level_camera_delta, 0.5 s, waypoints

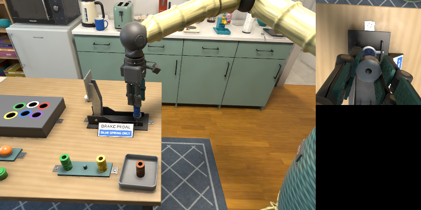R -66 432 609, 0 100 0, -26 0 -97, 31. Camera 1402, 2 60 80, 100 -3 0

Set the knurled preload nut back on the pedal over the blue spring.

R500500500500617500469
